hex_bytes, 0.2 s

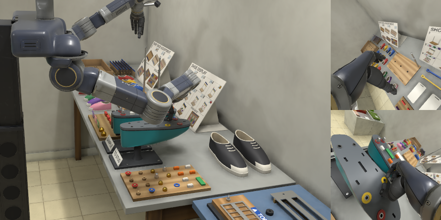R 23 604 1576, -2 100 3, -71 -4 71, 8, tips 18 30 107, 18 61 108, 7 43 68, -10 41 61, -22 40 54. L -115 325 2090, 0 100 0, -1 0 -100, 96, tips 15 12 123, 21 -106 124, 4 -106 125, -13 -107 122, -28 -104 102. Base. Camera 753, 2 33 94, 100 -6 0

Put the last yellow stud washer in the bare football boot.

800800800800800800E3F8007CE801802827802800800800800800800800800800800800800800800800000800800800800800800800800800800800800800800800800800800
